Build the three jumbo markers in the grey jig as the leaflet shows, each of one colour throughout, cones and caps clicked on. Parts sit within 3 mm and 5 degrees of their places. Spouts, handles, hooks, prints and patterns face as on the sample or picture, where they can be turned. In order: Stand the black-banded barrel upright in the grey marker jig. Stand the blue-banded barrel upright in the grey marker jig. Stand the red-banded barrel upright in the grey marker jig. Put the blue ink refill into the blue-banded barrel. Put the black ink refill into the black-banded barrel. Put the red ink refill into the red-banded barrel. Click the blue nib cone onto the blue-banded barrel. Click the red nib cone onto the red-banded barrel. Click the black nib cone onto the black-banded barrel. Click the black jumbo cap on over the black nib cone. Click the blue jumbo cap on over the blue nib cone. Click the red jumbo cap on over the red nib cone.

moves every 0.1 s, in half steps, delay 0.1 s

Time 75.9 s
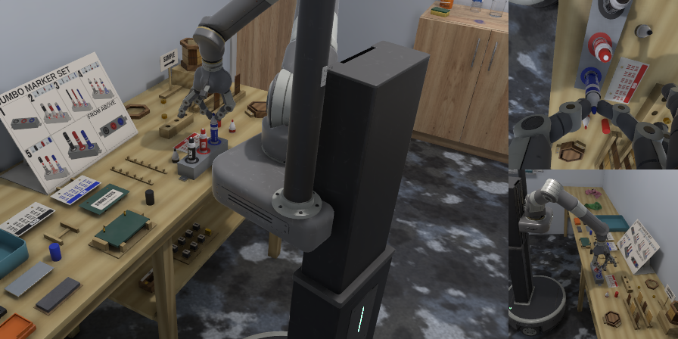C533 R481691624501598518404496528004t500486674i530598675m500514677r470599674e547561574

R501520498
R501508498i500498501r500498501e503504502
R501496498e504498498
R501486498e504492493
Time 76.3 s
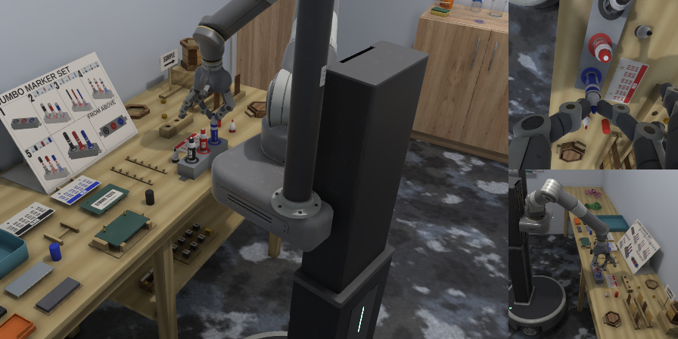C533 R481691624501598518404496528004t500485675i530596676m500513677r470596676e547561573

R499486497e503492495
Re501496498
hold
hold
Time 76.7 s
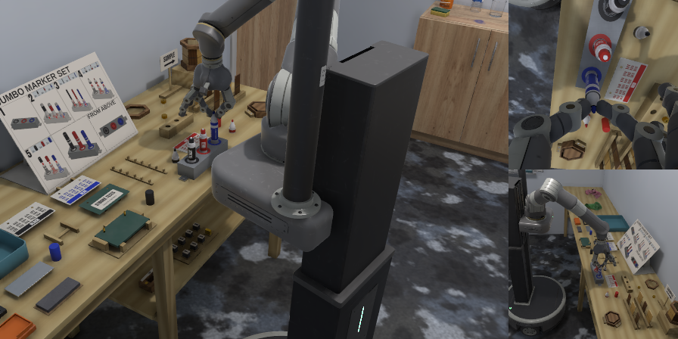C533 R481689623501598518404496528004t500485675i530595676m500513677r470595676e548560573

hold
R500504500t500513495m500480491
R500510500t500501500m500499500
R500508500t500499500m500501500
Rt500498500m500502500
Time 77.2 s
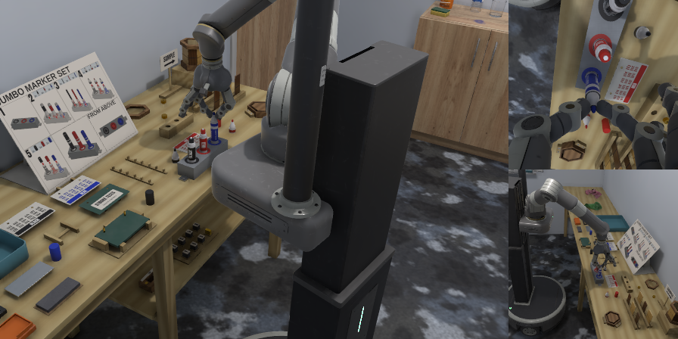C533 R481690623501598517404496528007t500484676i530595676m500515678r470595676e547561573

Rt500496499m500503499
Rt500494499i500508496m500506499r500508496
Rt500494500i500517491m500506500r500516491
Ri500517490r500517490
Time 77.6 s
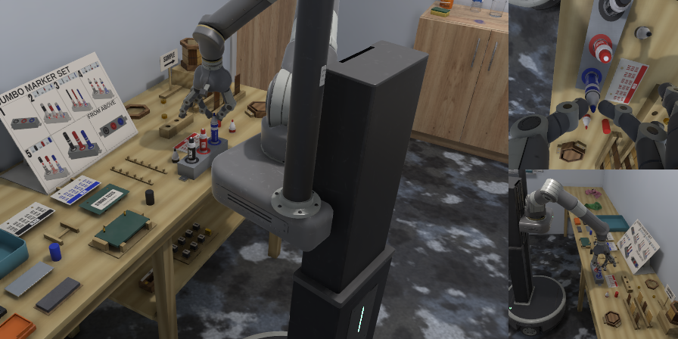C533 R481690623501598517404496528016t500480675i530599675m500519677r470599674e547561573

Ri500514491r500516490
R500492500i500507495r500512492
R500482500i500508494r500510493
R504468508r500507494
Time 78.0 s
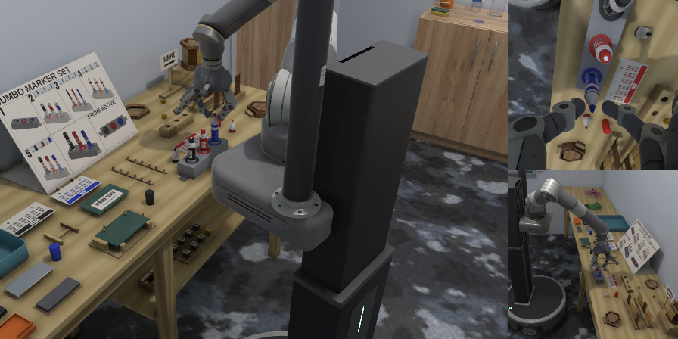C533 R481690623501598517404496528022t500477675i530614666m500522678r470617663e548560573

R508456520500498500500i500505496r500504496
R515456546500496500500i500505496r500502498e519496493
R525466570500494500500i500505495r500505496e521512505
R533486587500494500500i500504496r500505496e518530517
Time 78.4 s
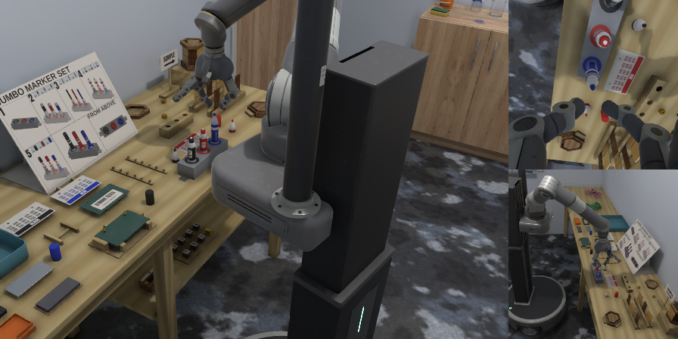C533 R483681628501598518404496526022t500477675i530620661m500522678r470620661e550558570

R534506596500494500500i500505496
R530532591500494500500
R527552581502496501500i500504496
R523572566502496501500i500501499
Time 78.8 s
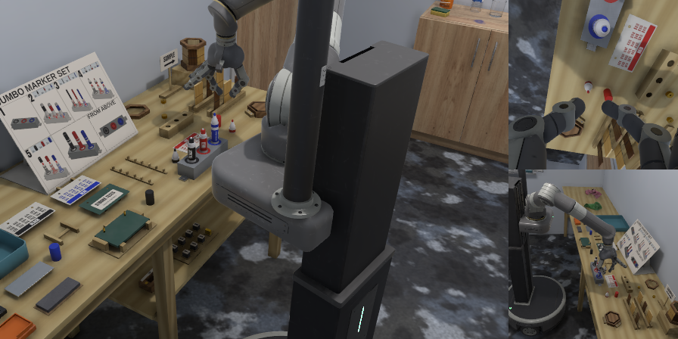C533 R491684650500599517402496521022t500477675i530624657m500522678r470624658e552570578

R519586551503496499500e499572533
R512588532
R506580516503498499500
R501558506
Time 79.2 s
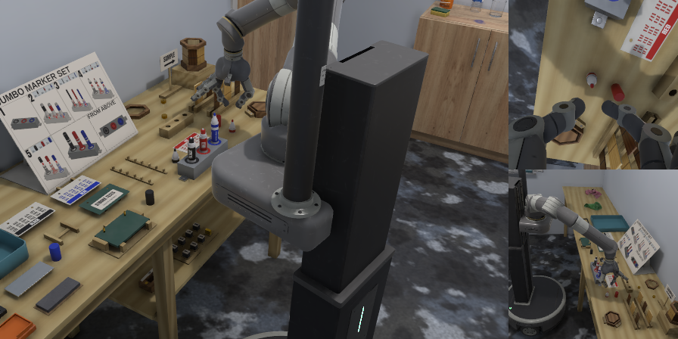C533 R494699660500599517402496520022t500477675i530625657m500522678r470623658e551582583

R499536502502498501500
R500518500
hold
hold
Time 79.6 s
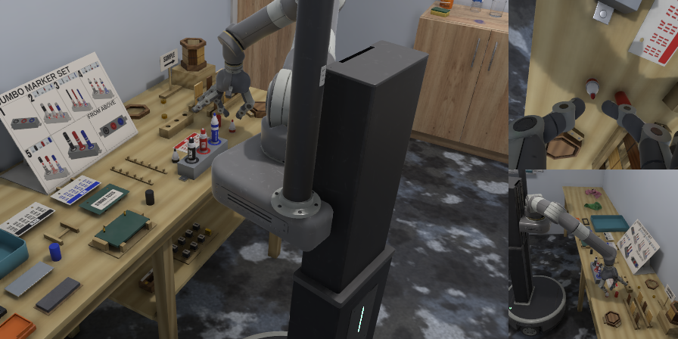C533 R494708661499598518402496518022t500477675i530625657m500522678r470623658e550588586

hold
R498516499
R498530499
R498532499
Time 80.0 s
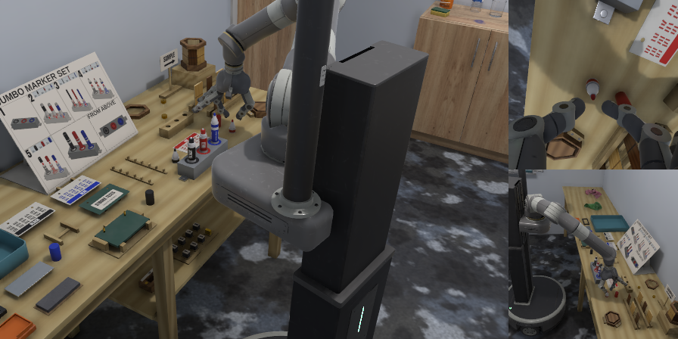C533 R494710661499598518402496518022t500477675i530625657m500522678r470623658e550589586

R499520502t500503500m500496500
R500512500
R500506500t500504500m500496500e501508503
Rt500504500m500496500e502504501
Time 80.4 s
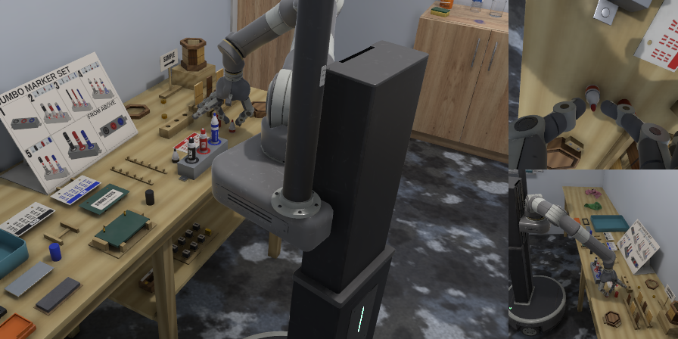C533 R494715661499598518402496518017t500479675i530625657m500519678r470623658e549592587

Rm500496500
Rt500504500m500495500
Rm500495500
R498498499t500504501m500499500
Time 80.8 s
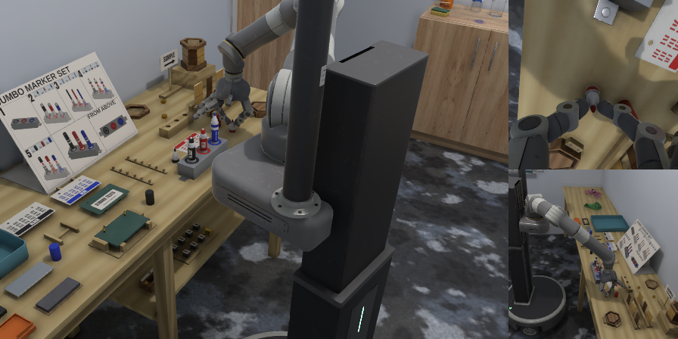C533 R494715661499598518402496518009t500482675i530625657m500515678r470623658e549592587

R498490499t500501499i500499501m500497498r500501499
R500478500t500503498i500494505m500494497r500497503
R501454498501498498500t500502498i500493506m500493497r500494505
R499432497t500504499i500493506m500493498r500493506e512460486
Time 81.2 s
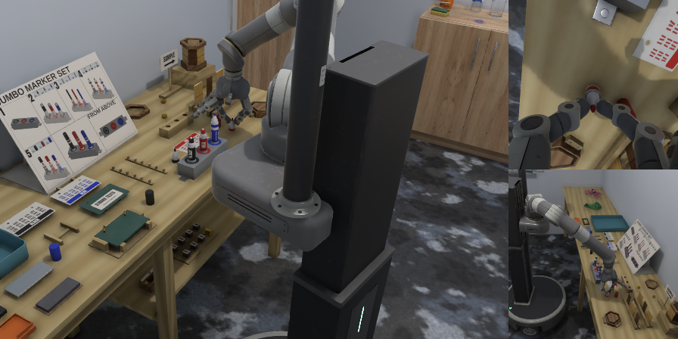C533 R494712661499598518402496518008t500483675i530621660m500514678r470622660e549588586

R497412493500496500500i500492506r500494505
R498402489499494502500i500492506r500495504
R493398481497492501500
R491398474498488499500i500494504e512438467
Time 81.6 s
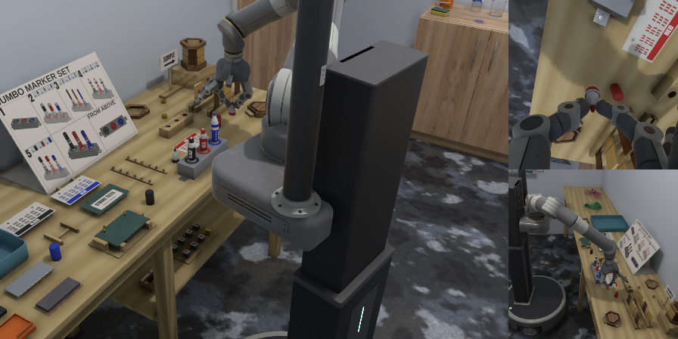C533 R494692659498598519401496514007t500483676i530612667m500514678r470614666e553575580

R486404464498486499500e515440464
R481410453498484499500e514440461
R475422440500480500500i500497501r500499501
R471436425500478500500
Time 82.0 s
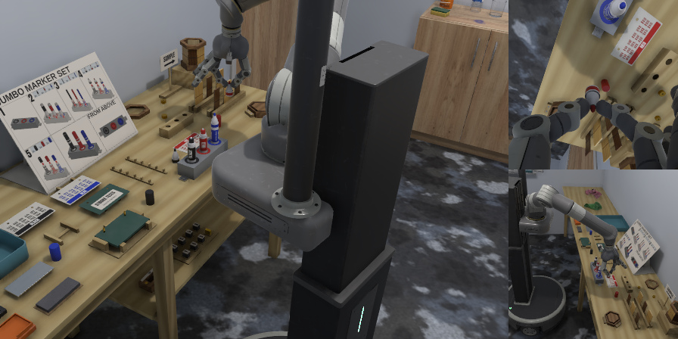C533 R490672650497598518400496502007t500483676i530608670m500514678r470613667e556562572

R466454414498476499500i500497501
R463474408497474501500i500497502e511464466
R463498405497472501500e512476475
R465516406498470499500e506484485
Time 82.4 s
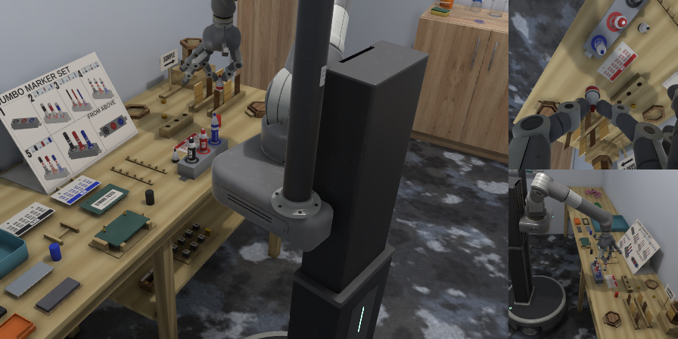C533 R482663631493598517401496483007t500483676i530604672m500514678r470612667e558552564

R465536413498472499500
R468554423497474501500
R478564444499478502500
R487564462499484502500
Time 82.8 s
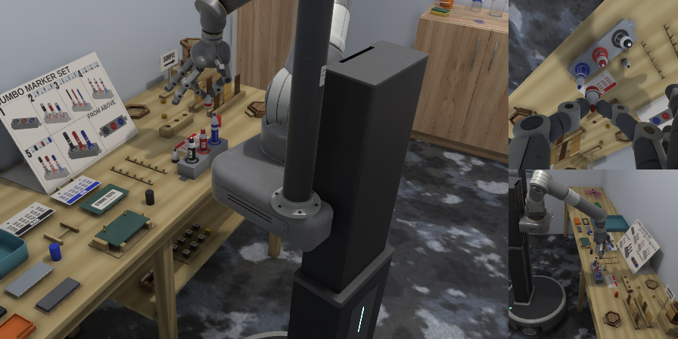C533 R475672613490598515407497463007t500483676i530603673m500514678r470612667e556553565

R495550479499490502500e497526522
R496530492500494500500
R500512500
hold
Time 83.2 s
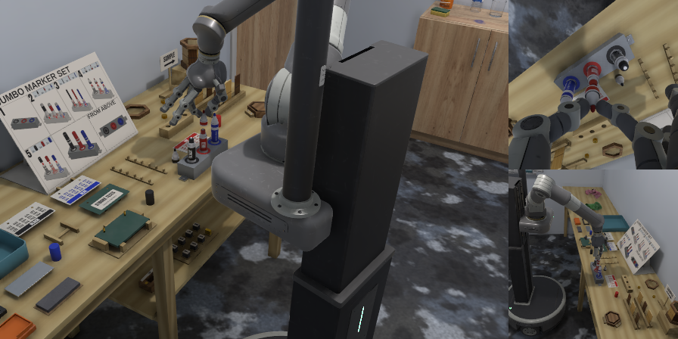C533 R474682609489598515410497457007t500483676i530603673m500514678r470612667e555556568

R500500500
hold
R500502500
R498506499498500499500
R496512499
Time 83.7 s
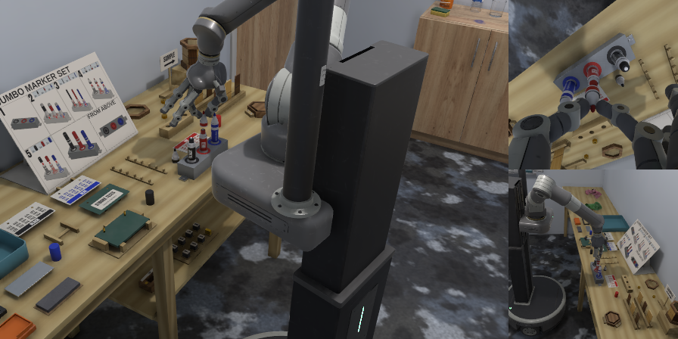C533 R474682609489598514410496457007t500483676i530603673m500514678r470612667e555557568

R496518499
R498522499
R500524500
R500522500
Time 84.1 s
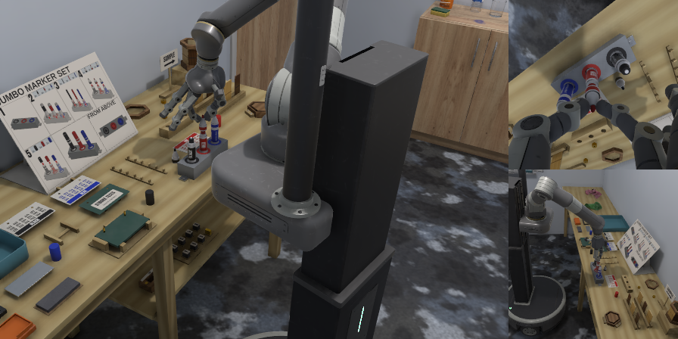C533 R473686609490599514410497457007t500483676i530603673m500514678r470612667e553559571

R500520500
R500514500
R500506500
hold
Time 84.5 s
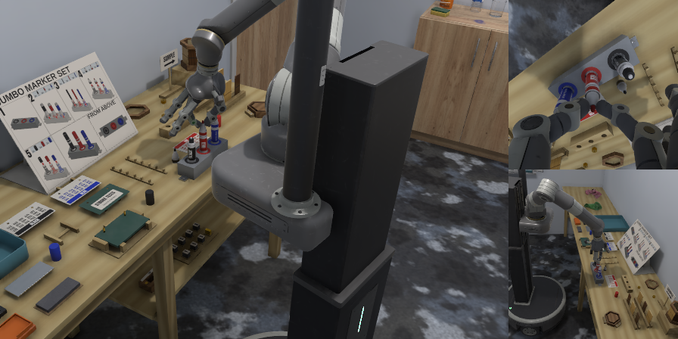C533 R473690609490598514410497457007t500483676i530603673m500514678r470612667e552560572

hold
R500506500t500507498i500502499m500491497r500501499
R500510500t500514494i500503498m500479491r500502499
R500516500t500522489i500500499m500467482r500500499
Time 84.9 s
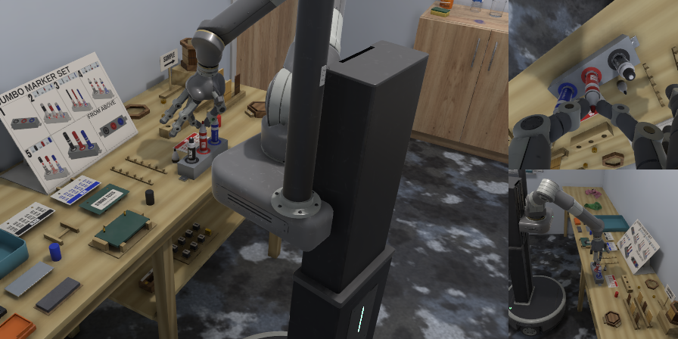C533 R473690609490598514410497457006t500484675i530604672m500513678r470613667e552561572

R499524502498500499500t500524488i500496502m500464480r500497502e497518512
R497530501i500494503m500464480e494522515
R497534501t500522489i500494503m500464480r500499500e494522515
R497536501i500495503
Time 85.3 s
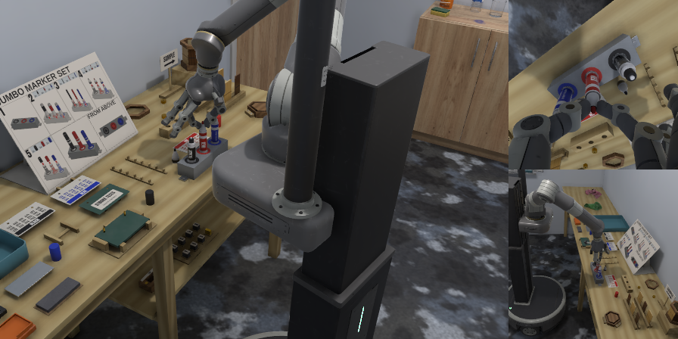C533 R473691610490598514410497457004t500485674i530600674m500513677r470607671e552562573

R500532500
R500520500
R501508498
R501496498
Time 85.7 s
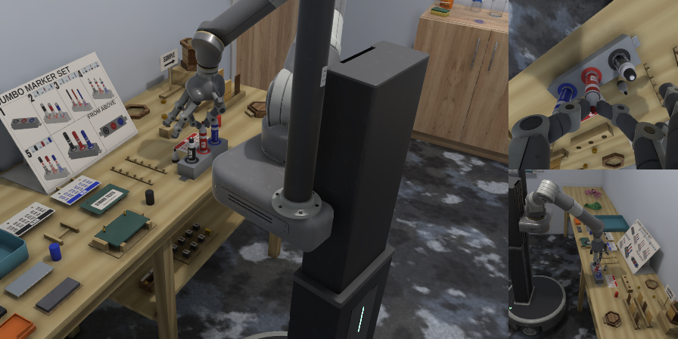C533 R473691609490599514410497457004t500485674i530596676m500512676r470602674e552561572

R501486498
R499486497
hold
hold
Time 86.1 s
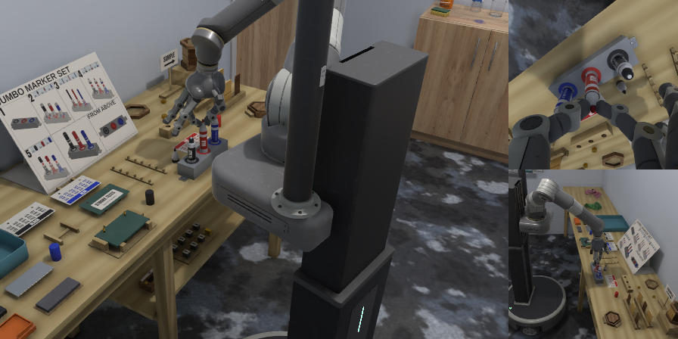C533 R473689609490599513410497457004t500484674i530596676m500512677r470602674e553560571

hold
R500506500t500512495m500481491r500503498
R500510500t500501500m500499500r500501500
Rt500499500m500501500
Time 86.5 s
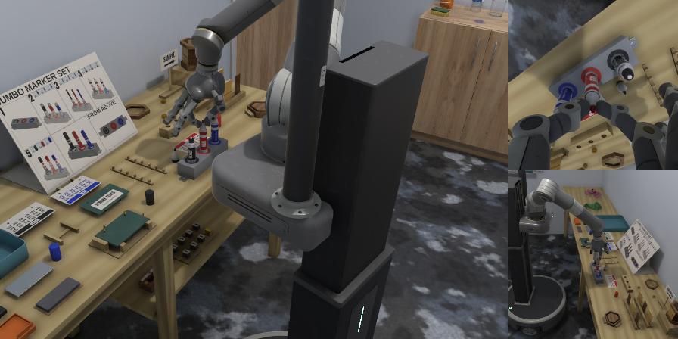C533 R473690609490599513410497457006t500484675i530596676m500513677r470601674e552561572

R500502500t500497500m500502500r500501499
Rt500496499m500503499
Rt500494500i500508496m500506500r500507496
Ri500517490m500506500r500515490
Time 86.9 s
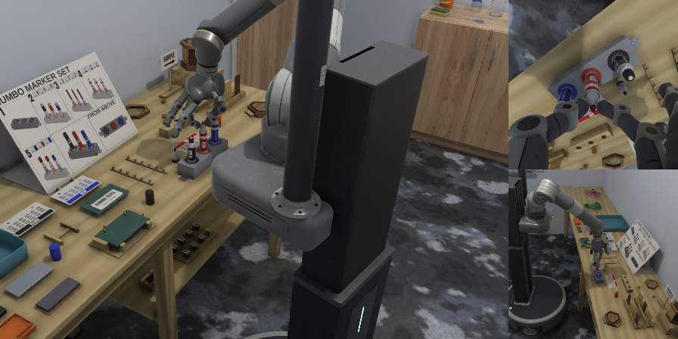C533 R473690609490599513410497457012t500481675i530596676m500516677r470602674e552561572

Rt500497501i500517490
Rt500498501i500516489r500509493
R500492500i500513490m500501501r500507494
R500482500i500510492r500507494
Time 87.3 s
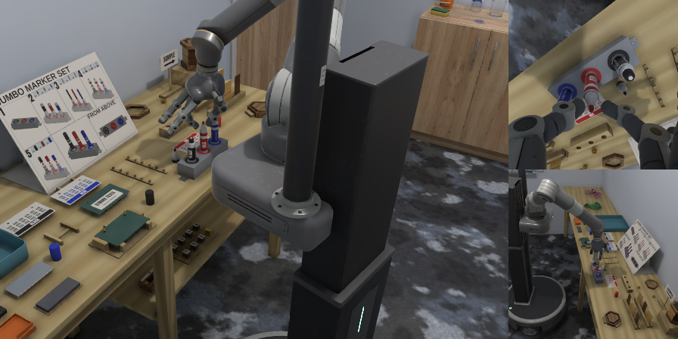C533 R473690609490599513410497457022t500476676i530618663m500521678r470617663e552560572

R497464501r500507494e508488488
R490448500498498499500i500503497r500505496
R473442501493498496500
R450446502489496495500
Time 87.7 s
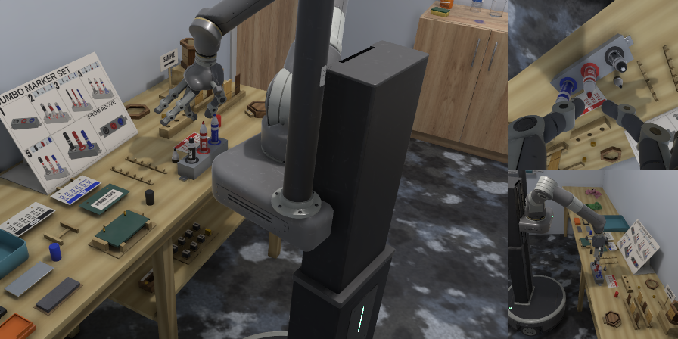C533 R471680609491599511410497456022t500476676i530624658m500522678r470625657e552557569

R433476503487494494500
R428514502487494494500
R436552502489496495500e440558546
R451578501492496497500e450568546
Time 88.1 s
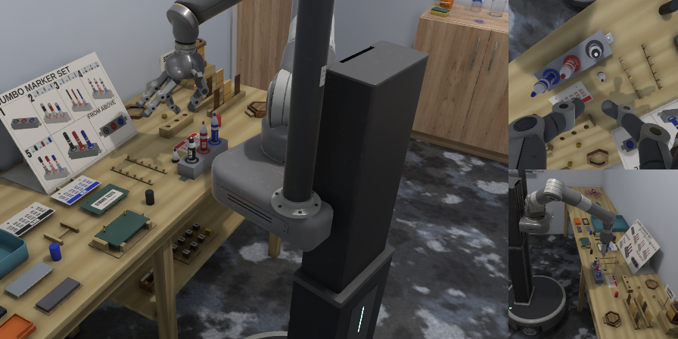C533 R458679609495600503412496453022t500476676i530624657m500522678r470625657e543561574

R473592501496498499500e460566538
R484594502498498499500e469562532
R490584500498498499500
R496572499
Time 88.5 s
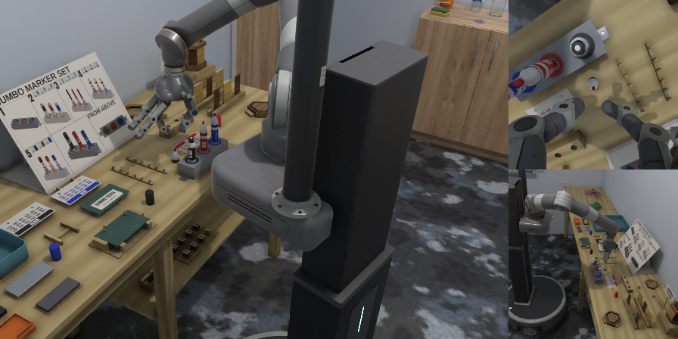C533 R451701610497600498413496451022t500476676i530624657m500522678r470625657e532578584

R500550500
R500530500
R500512500
R500504500
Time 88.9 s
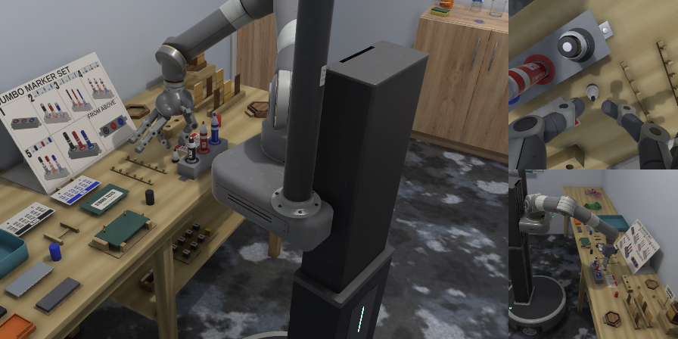C533 R451709610497600498413496451022t500476676i530624657m500522678r470625657e530583585

hold
hold
R500514500
R501528498
R501530498
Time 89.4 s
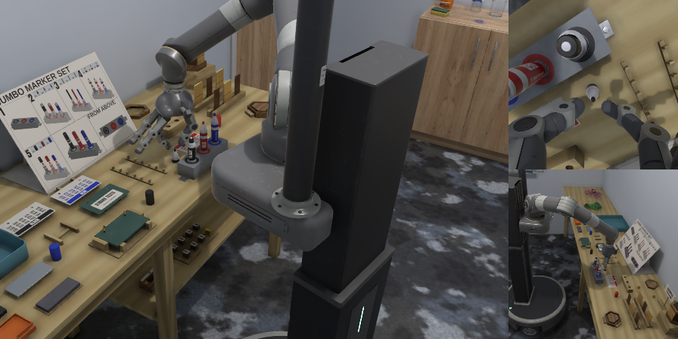C533 R451711610497600498413496451022t500476676i530624657m500522678r470625657e530584586

R500522500t500504500m500495500
R500512500t500505500m500494500
R500506500m500494500
Rt500505500m500494499
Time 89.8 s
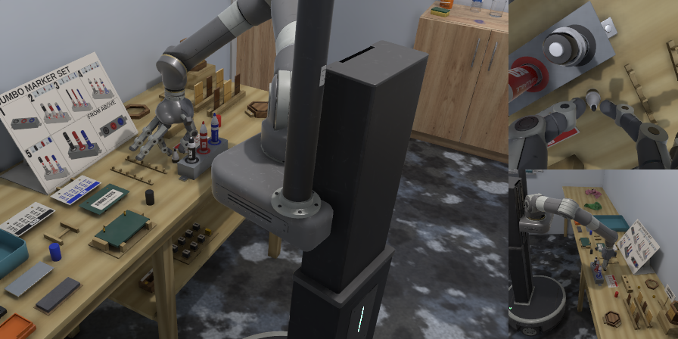C533 R451715609497600498413496451016t500478676i530624657m500518679r470625657e529586587

Rt500505500m500494499
Rt500505500m500494500
Rt500501499i500499501m500497499
R500498500t500503498i500495505m500493497r500496503
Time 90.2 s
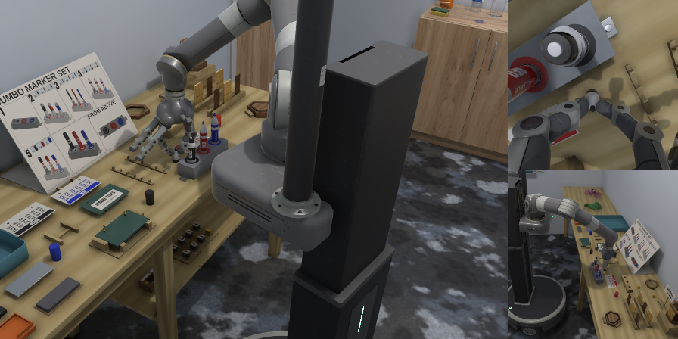C533 R451715609497600498413496451008t500483676i530624657m500514679r470625657e529586587

R500492500i500493506r500493506e507500500
R500480500t500506498i500493506m500492497r500493506
R503458499i500492506r500492506
R501438498i500492506r500492506
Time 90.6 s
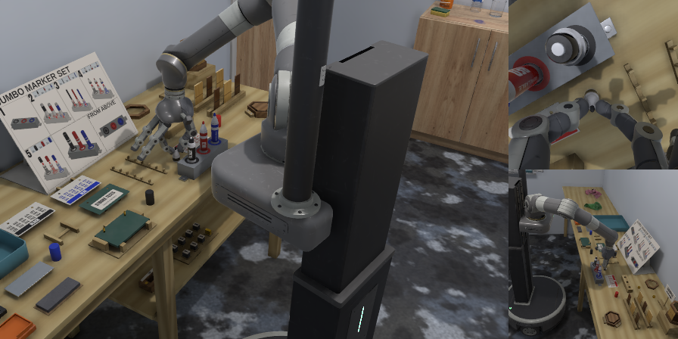C533 R451712609497600498413496452007t500482676i530618663m500513678r470618663e530584586

R503420495i500492505
R506408494498498499500i500493504r500494504e525446478
R513402487i500495503e532444474
R521404480i500494503
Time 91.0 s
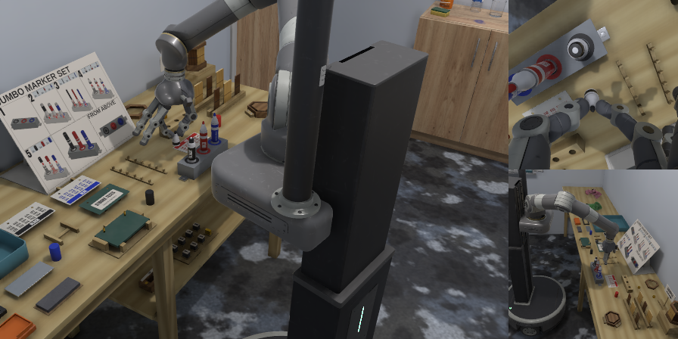C533 R452694608496600498413496451007t500483676i530608669m500513678r470610669e536571581

R534418467500498500500r500497502
R546438456
R550474454498498499500
R544504457498498499500e537486484
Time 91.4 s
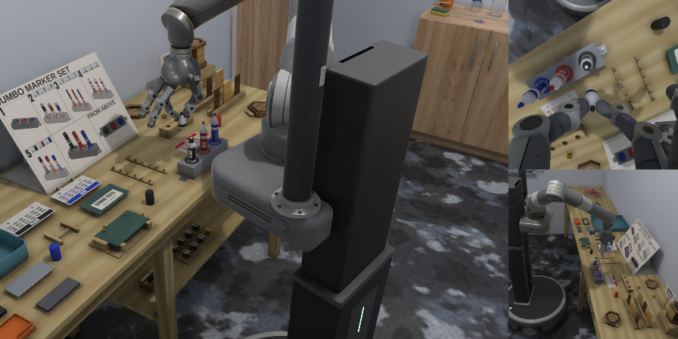C533 R461678601496600499414496450007t500483676i530603672m500513678r470607671e545559572

R529520471498498499500e524502497
R515522486497498501500
R505514496
hold
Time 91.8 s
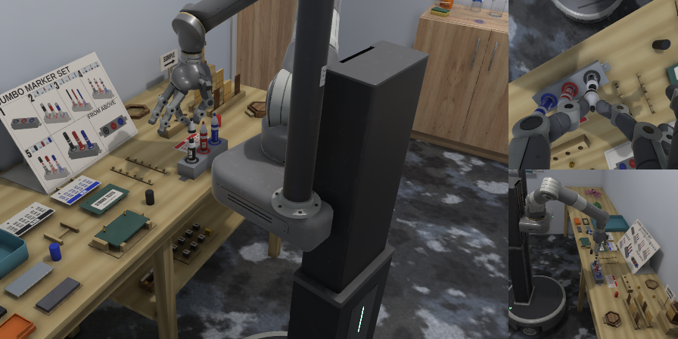C533 R466681595496600498414496448007t500483676i530603672m500513678r470606671e548559572

hold
hold
R498506499
R497514498499500502500
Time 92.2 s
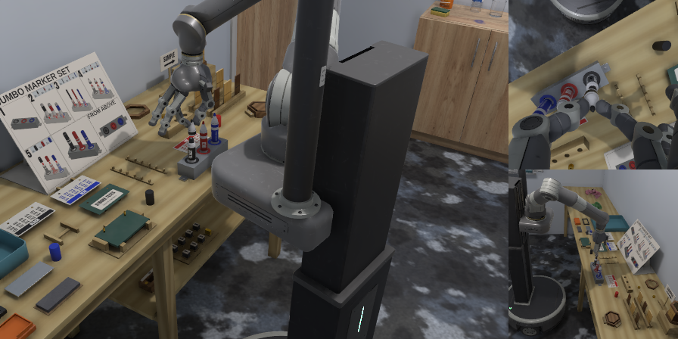C533 R466682595496600498414496448007t500483676i530603672m500513678r470606671e548560572

R497520498
R498522499
R500524500
R500522500
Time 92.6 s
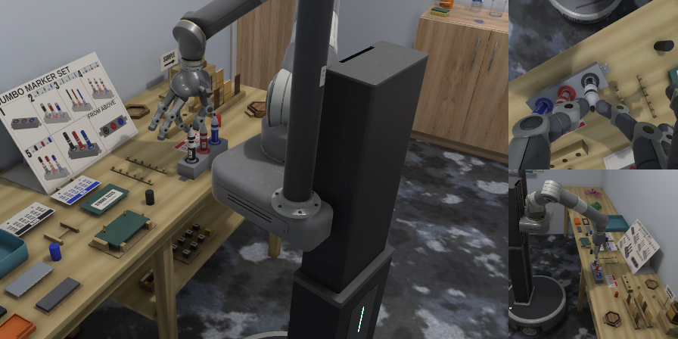C533 R466687595496600497414495448007t500483676i530603672m500513678r470606671e547562574

R500518500
R500514500
R500508500
hold
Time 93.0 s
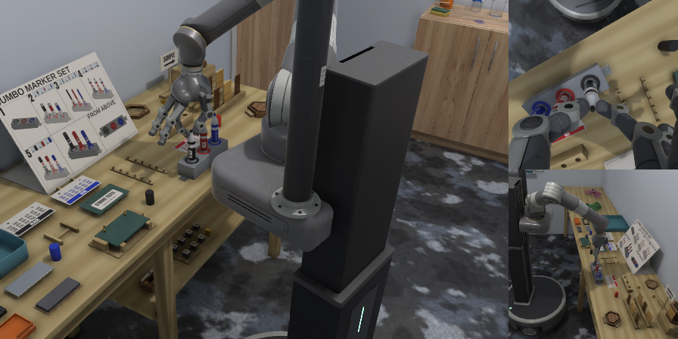C533 R465690595496600497414495448007t500483676i530603672m500513678r470606671e546564575

hold
R500504500t500511496i500502499m500484493r500501499
R500510500t500519492m500472486
R498516499t500525488i500499501m500463478r500498501
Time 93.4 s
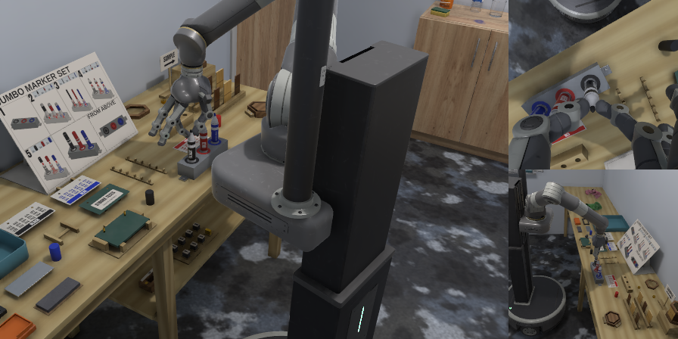C533 R466690595496600497414495448006t500483675i530603672m500513678r470606671e546564575

R498524499i500495503m500463478r500495503
R500530500i500493504r500494503
R501536498i500494503m500463479r500495503
Ri500495502r500495502
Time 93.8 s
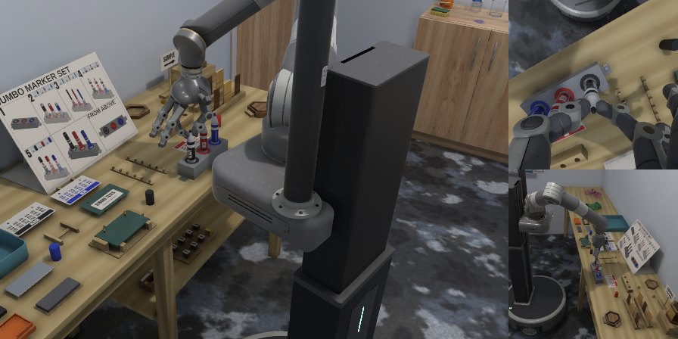C533 R465691595495600498415495448004t500485674i530598675m500513677r470601674e545565576

hold
R501522498
R501508498r500497501e507508504
R503496499
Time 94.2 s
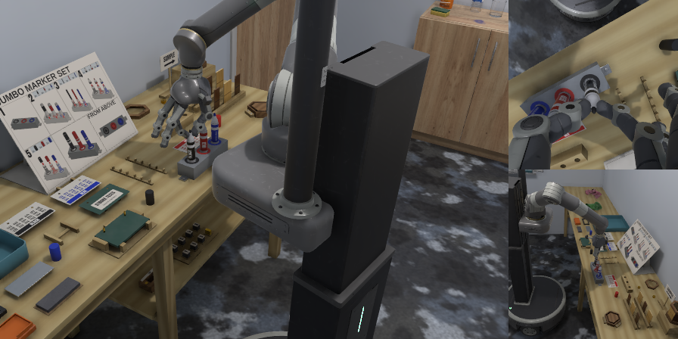C533 R465691595495600498415495448004t500485674i530595676m500513677r470597675e546565576

R503488499
R500486500
hold
hold
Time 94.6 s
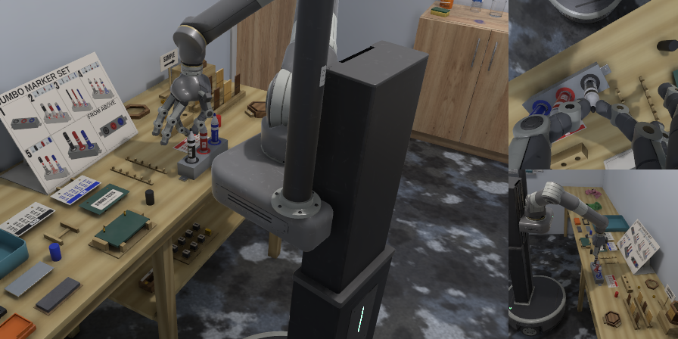C533 R465689595495600497415495448004t500485675i530595676m500512677r470595676e547564575

hold
R501506498t500512495m500480491
R501510498t500501500m500499500
R500508500t500499500m500501500
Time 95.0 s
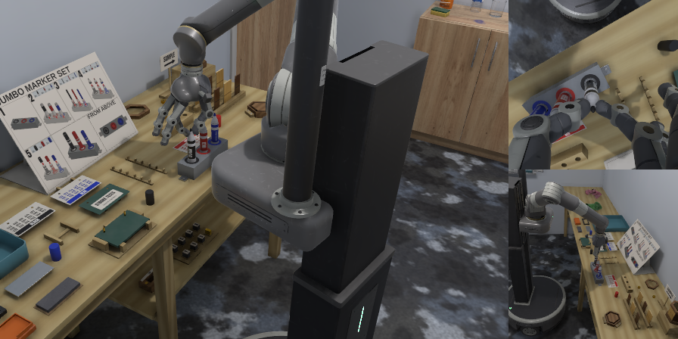C533 R466690595496600497414495448006t500484675i530595676m500513678r470595676e547564576

Rt500497500m500502500
Rt500496499m500503499
Rt500494500i500508496m500507500r500508496
Rt500494500i500519490r500519490
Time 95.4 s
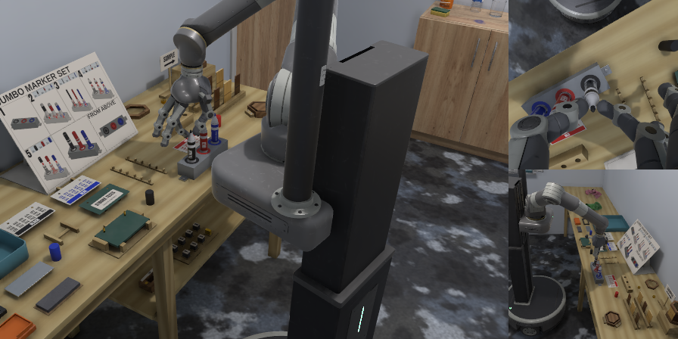C533 R466690595496600497414495448012t500481675i530595676m500516678r470595676e547564576

Rt500496500i500520488r500520488
Rt500497500i500518488m500504500r500517488
R498490499t500494501i500512491m500506500r500512491
R499480497i500508493r500509493
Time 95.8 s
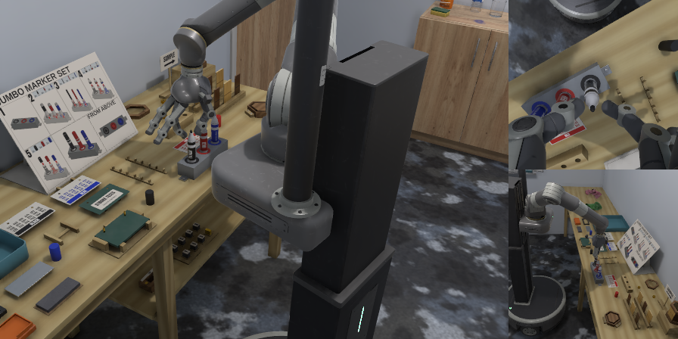C533 R465689595496600497414495448025t500475675i530620661m500524678r470620661e547564575

R504462491500502500500i500505496
R509448480500504500500t500498500
R514446454500506500500r500502498
R515452431500508500500e522452457
